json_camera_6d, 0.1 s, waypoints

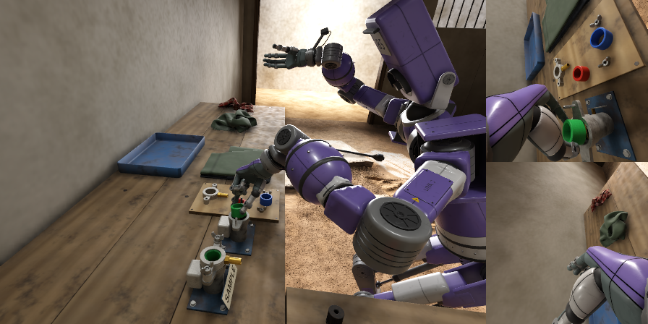R 105 -411 1032, -98 -11 -18, -18 -4 98, 96, tips 15 -12 123, 21 106 124, 4 106 125, -13 107 122. L -11 117 730, -46 88 -10, 50 16 -85, 22, tips 15 -21 125, 15 -70 126, 6 -45 63, -10 -42 56. Base. Camera 520, 3 -90 -43
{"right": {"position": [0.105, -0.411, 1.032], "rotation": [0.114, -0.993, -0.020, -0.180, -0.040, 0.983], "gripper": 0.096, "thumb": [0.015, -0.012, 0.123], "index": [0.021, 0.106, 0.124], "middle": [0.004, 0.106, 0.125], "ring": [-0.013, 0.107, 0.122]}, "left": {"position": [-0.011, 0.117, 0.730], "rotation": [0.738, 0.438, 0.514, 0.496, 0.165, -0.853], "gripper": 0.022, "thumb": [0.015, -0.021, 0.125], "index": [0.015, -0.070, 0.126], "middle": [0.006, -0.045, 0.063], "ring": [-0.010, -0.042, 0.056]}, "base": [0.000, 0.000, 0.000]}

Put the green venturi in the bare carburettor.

{"right": {"position": [0.105, -0.411, 1.033], "rotation": [0.114, -0.993, -0.020, -0.180, -0.040, 0.983], "gripper": 0.096, "thumb": [0.015, -0.012, 0.123], "index": [0.021, 0.106, 0.124], "middle": [0.004, 0.106, 0.125], "ring": [-0.013, 0.107, 0.122]}, "left": {"position": [-0.012, 0.116, 0.732], "rotation": [0.730, 0.433, 0.529, 0.497, 0.194, -0.846], "gripper": 0.007, "thumb": [0.015, -0.033, 0.122], "index": [0.016, -0.059, 0.123], "middle": [0.006, -0.045, 0.063], "ring": [-0.010, -0.042, 0.056]}, "base": [0.000, -0.001, 0.000]}
